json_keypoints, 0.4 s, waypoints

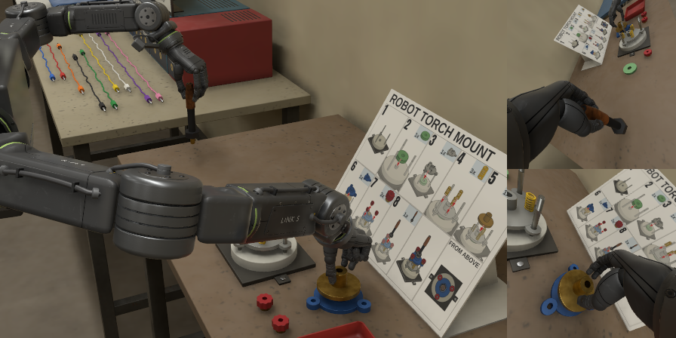R 616 -221 62, 0 0 -100, 79 61 0, 39, tips 12 13 105, 20 65 106, 5 65 106, -8 35 49, -19 34 45. L 464 360 190, 0 0 -100, -76 65 0, 15, tips 13 -24 105, 18 -53 106, 4 -50 105, -10 -45 102, -23 -46 92. Base. Camera 260 -1041 715, 22 86 -46, 97 -25 -2
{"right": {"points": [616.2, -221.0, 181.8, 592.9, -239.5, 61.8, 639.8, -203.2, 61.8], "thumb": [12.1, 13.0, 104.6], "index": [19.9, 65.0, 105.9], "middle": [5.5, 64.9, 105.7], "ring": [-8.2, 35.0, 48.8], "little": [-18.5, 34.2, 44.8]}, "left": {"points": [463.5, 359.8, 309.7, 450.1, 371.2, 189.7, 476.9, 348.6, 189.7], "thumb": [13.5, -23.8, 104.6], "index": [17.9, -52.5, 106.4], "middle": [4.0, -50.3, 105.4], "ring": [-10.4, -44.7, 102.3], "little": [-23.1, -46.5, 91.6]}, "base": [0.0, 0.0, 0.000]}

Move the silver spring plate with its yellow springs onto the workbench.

{"right": {"points": [591.0, -169.2, 227.6, 559.0, -192.7, 108.1, 625.7, -155.1, 107.3], "thumb": [12.1, 5.0, 104.6], "index": [19.9, 73.6, 105.9], "middle": [5.5, 74.2, 105.6], "ring": [-8.2, 34.3, 53.9], "little": [-18.1, 33.3, 48.4]}, "left": {"points": [463.3, 359.8, 310.4, 455.7, 366.4, 190.5, 471.0, 353.5, 190.4], "thumb": [15.6, -37.9, 100.6], "index": [17.2, -38.8, 101.5], "middle": [4.0, -49.0, 105.2], "ring": [-10.4, -44.6, 102.3], "little": [-23.0, -46.5, 91.6]}, "base": [-0.1, 0.0, 0.000]}
